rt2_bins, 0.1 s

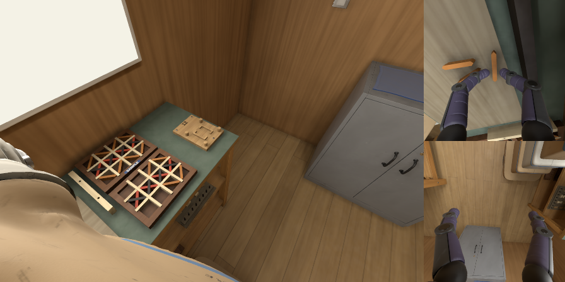R 263 -374 344, 0 0 -100, 0 100 0, 126, tips 0 -74 146, 0 74 147. L -168 637 52, 0 -1 -100, 39 92 -1, 18, tips 0 18 146, 0 -17 147. Base. Head 31 49. Camera 78 42 693, 56 34 -75, 52 -85 0

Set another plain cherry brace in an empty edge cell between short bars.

0 128 128 128 128 128 128 0 128 128 128 128 128 128 127 128 128 128 128 128 220 128 128 128 128 128 128 128 128 128 128 128
